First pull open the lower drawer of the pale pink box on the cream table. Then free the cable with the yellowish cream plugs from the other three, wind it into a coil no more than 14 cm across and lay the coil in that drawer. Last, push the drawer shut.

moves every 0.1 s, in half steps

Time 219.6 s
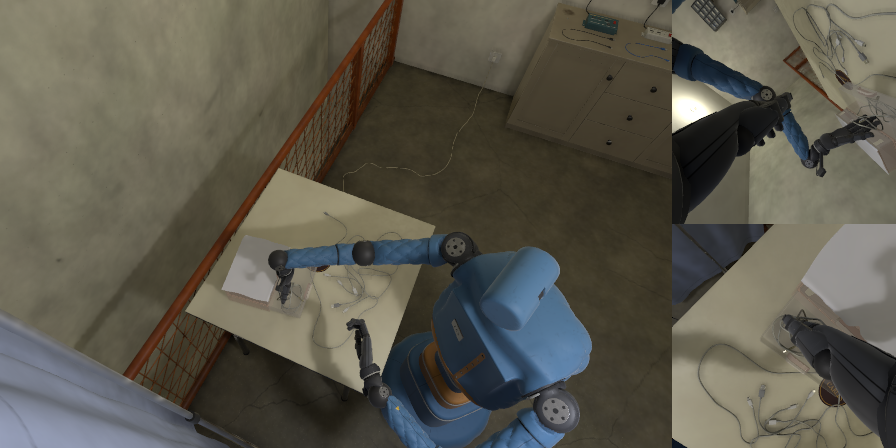C559 R479876400577560477443580517029t559603574i533643597m506655599r477651588e535829419 L512839350415500552448500415000t567405579i527420604m506415611r484421605e592837249

R497488501496500485500t501500500r500500501
R503490499t499500500m500497503r500499502
Rr500498503
Rm500498502r500496505
Rm500499502r501495506
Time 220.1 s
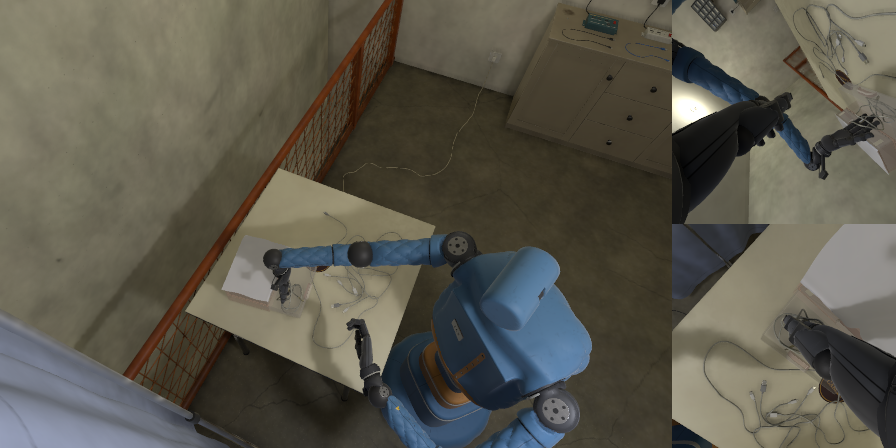C559 R478875401580556476447583515027t558603574i533643597m506651603r478647593e530820414 L512840350415500552448500415000t567405579i527420604m506415611r484421605e592837249

L503496499
Rm500501500r500498503
R507496499r500498502
Rm500498502
R508494497m500496503
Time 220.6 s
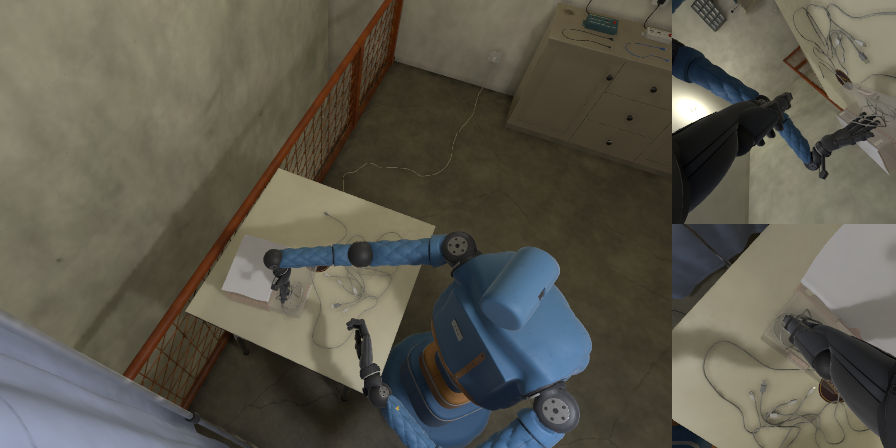C559 R478875401580556477447583516027t558603574i533643597m506651604r478642599e531821414 L512839350415500552448500415000t567405579i527420604m506415611r484421605e592837249

R508494497m500497502r500500501
Rm500501498
Rr500501499
Rm500502498r500501499
Rr500503497
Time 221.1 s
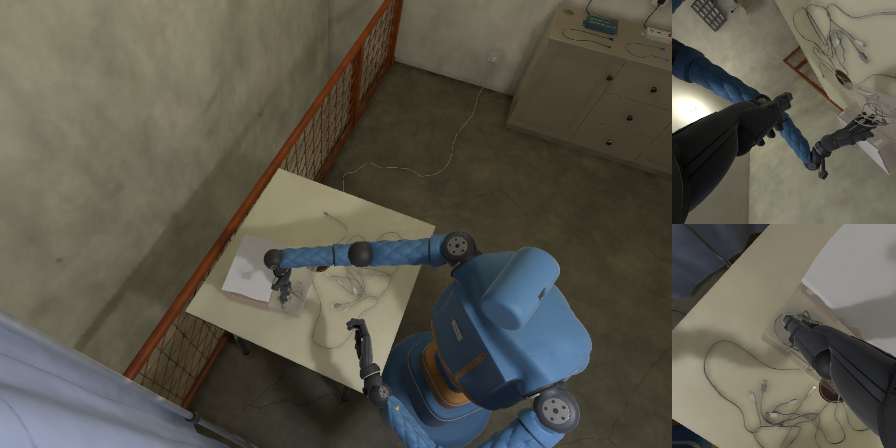C559 R479875401580556477447583516027t558603574i533643597m506652602r478643598e531822415 L512839350415500552448500415000t567405579i527420604m506415611r484421605e592837249

Rm500501499r500501498
Rm500501499
Rm500502498r500500499
Rm500501499r500502496
Rr500503495
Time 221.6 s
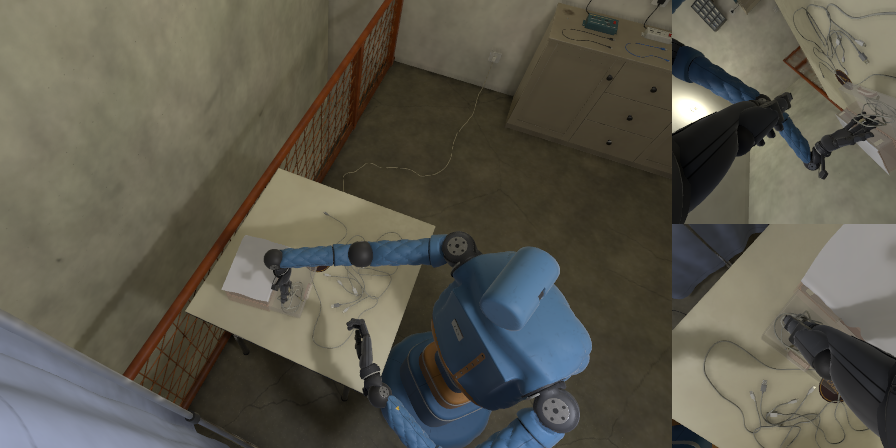C559 R479875401580556477447583516028t558603574i533643597m506653601r478642600e531822415 L512839350415500552448500415000t567405579i527420604m506415611r484421605e592837249

R505502498502500505500m500499501r500504495
R510508498505500513500r500504494
R516510499506500519500r500503494
R519514498506500523500
R520518496508500529500r500500498
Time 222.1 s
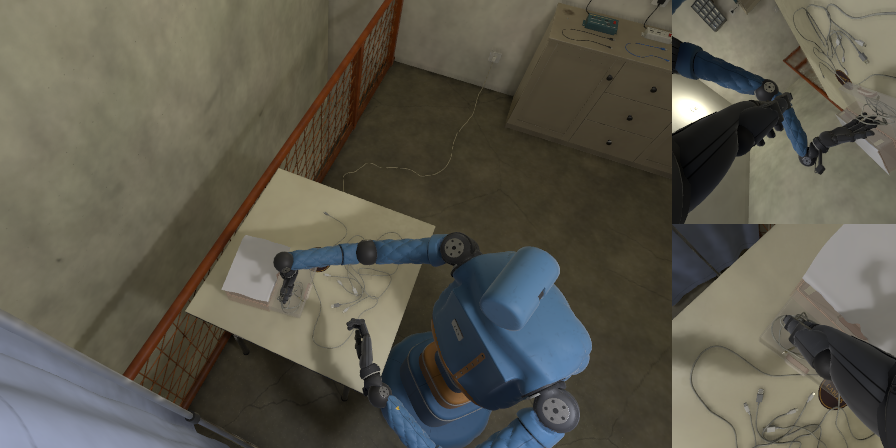C559 R481879400570569480434572519028t558603574i533643597m506653601r478644596e538834423 L512839351415500552448500415000t567405579i527420604m506415611r484421605e592837249

R520522496509500531500r500501497
R520522496508500533500
R519522494508500533500
R518524495508502533500m500499502r500502498e544532537
R515528496507502532500r500501499
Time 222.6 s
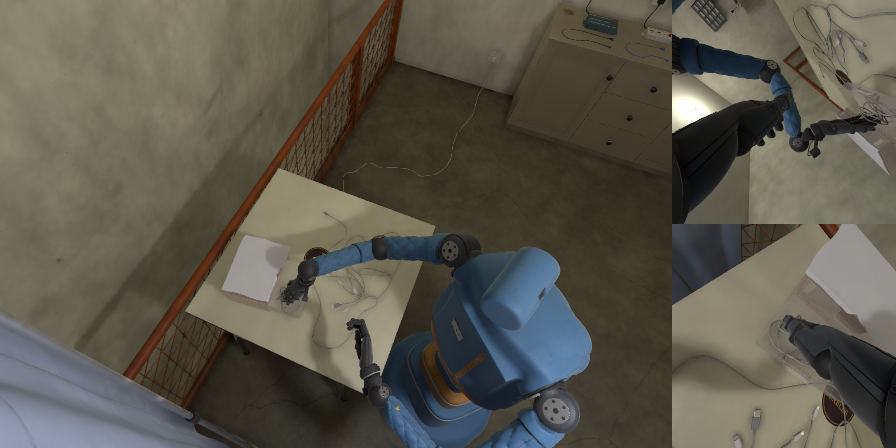C559 R484887400544589487415546525028t558603574i533643597m506654600r478644594e552847434 L512839350415500552448500415000t567405579i527420604m506415611r484421605e592837249

R512530497507504532500
R512532497506504534500r500501500
R512532497506504534500m500499501r500501500
R512532497505504531500
R513528495504504529500r500500501
